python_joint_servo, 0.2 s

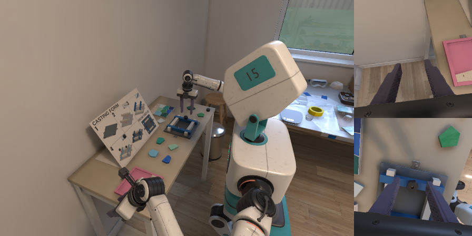R joints 89 71 -72 84 -92 106 106, 454 -487 87, 0 0 -100, -100 8 0, 56. L joints 110 76 -92 122 -102 71 41, 514 315 158, 64 -9 -77, -14 -99 0, 50. Torso joints 292. Base. Camera 178 659 844, 24 -79 -57, -96 -29 0
right.servo_j([1.552, 1.244, -1.260, 1.462, -1.608, 1.858, 1.858])
right.gripper.move(0.056)
left.servo_j([1.925, 1.333, -1.607, 2.129, -1.776, 1.243, 0.711])
left.gripper.move(0.050)
torso.move(0.292)
base.move(0.000, 0.000, 0.000)

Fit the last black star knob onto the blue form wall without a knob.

right.servo_j([1.548, 1.255, -1.251, 1.425, -1.620, 1.862, 1.428])
